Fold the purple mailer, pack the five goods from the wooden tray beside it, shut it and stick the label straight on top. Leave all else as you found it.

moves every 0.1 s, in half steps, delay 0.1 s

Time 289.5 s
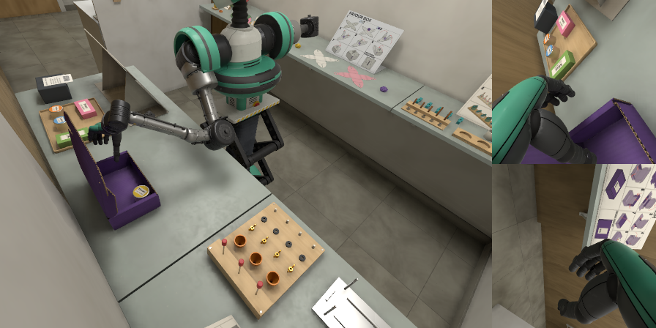C547 R475667613438560551446515417044t515517624i521576625m504576626r487577621l472579609e596608601 L396660411478595479567499425090t515506624i521401625m504401625r487401621l472401605e488652422

L389498584497500506500
L387502580
L386502579
L385502577
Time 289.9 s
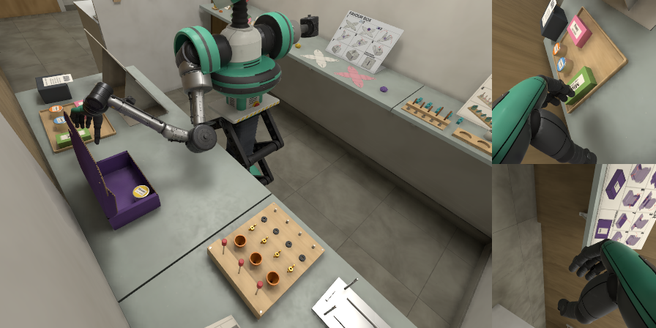C547 R475667613438559551446515417044t515517624i521576625m504576626r487577621l472579609e596608601 L375660426475594477567499425090t515506624i521401625m504401625r487401621l472401605e475652418

L383504578
L383504578
L387506576
L392510573
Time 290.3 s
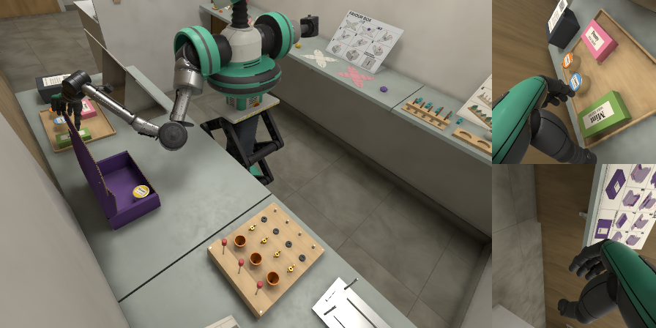C547 R475667613438559551446515417044t515517624i521576625m504576626r487577621l472579609e596608601 L351660443475594477567499425090t515506624i521401625m504401625r487401621l472401605e451648415

L401518568
L414526560
L441524542
L472514519
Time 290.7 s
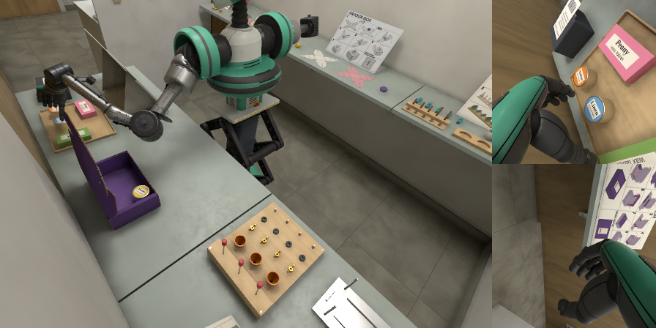C547 R475667613438560551446515417044t515517624i521576625m504576626r487577621l472579609e596608601 L331663457475594477567499425090t515506624i521401625m504400625r487401621l472401605e431642419

hold
hold
hold
hold
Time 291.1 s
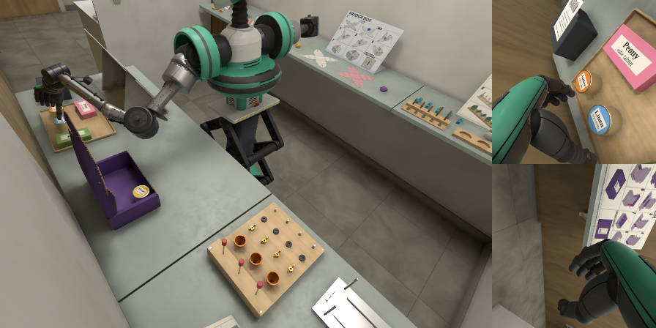C547 R475667613438559551446515417044t515517624i521576625m504576626r487577621l472579609e596608601 L327665460475594477567500426090t515506624i521401625m504400625r487401621l472401605e428641420

L500522500t500496500i500503500m500504500r500504500
L499542503t500490500i500508500m500509500r500510500l501505502
L499552503t500487500i500512500m500513501r500513500l501508503
L498550501t500488500i500511500m500513501r500513500
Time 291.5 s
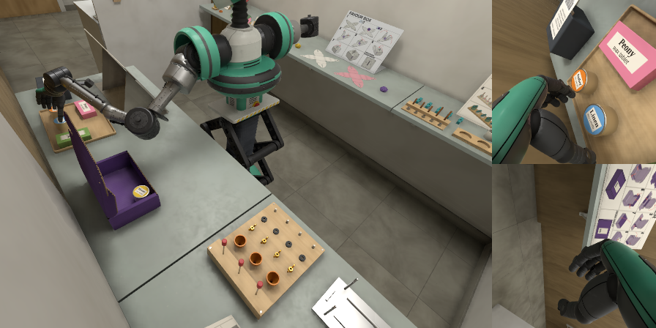C547 R475667613438560551446515417044t515517624i521576625m504576626r487577621l472579609e596608601 L327669460475594477567500425082t515501624i521405626m504405625r487405621l472402606e429642420

L500546500t500487500i500512500m500512500r500513500l500507502e507506500
L500536500t500488500i500512500m500512500r500512500l500511501
L502518499t500489500i500512500m500511500r500510500l500515501
L502506499t500503500i500499500m500505500r500505500l500513500
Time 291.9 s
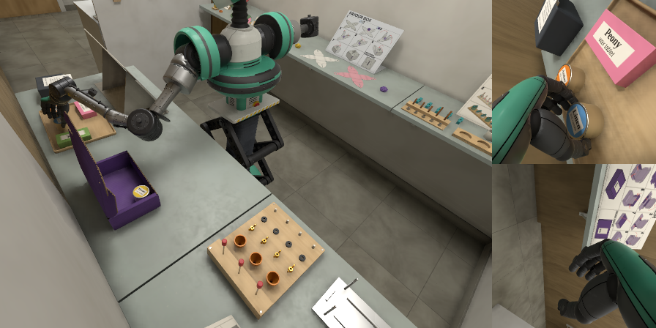C547 R475667613438559551446515417044t515517624i521576625m504576626r487577621l472579609e596608601 L327679460475594477567500426051t515486624i521420626m504421625r487422621l473413609e431643420

Lt501495499i500503499m500501499l500506500
Lt502479496i500511498m500504498
Lt503464491i500518497m501507498
Lt504462489i499520496m501509497
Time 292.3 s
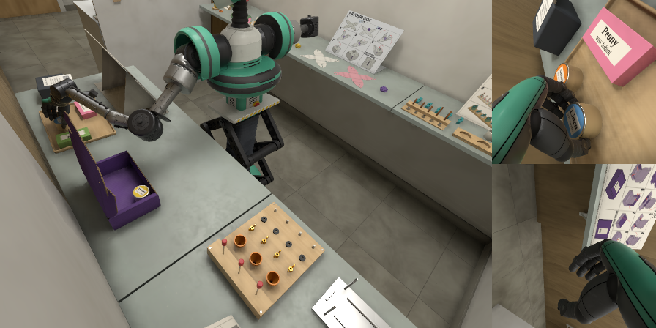C547 R475667613438560551446515417044t515517624i521576625m504576626r487577621l472579609e596608601 L327679460475594477567500426048t515485624i521421625m504424625r487427621l473425609e431644421

Lt503462489i499523495m501512497r500501500l500501500
Li499524495m500514497r500503500l500503500
L500494500
L502464496
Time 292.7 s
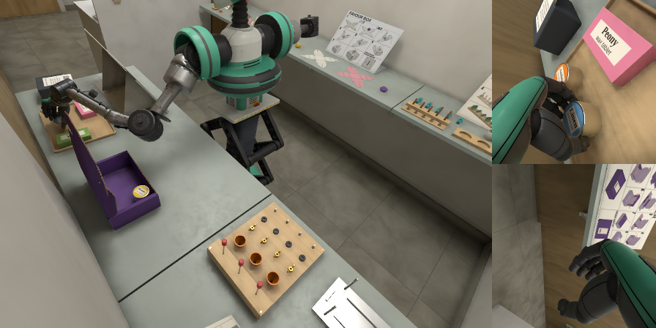C547 R475667613438559551446515417044t515517624i521576625m504576626r487577621l472579609e596608601 L327679460475594477567500426046t515483624i522421625m503424625r487430621l473428609e431644420

L513430490
L542416473
L571422456
L593438441
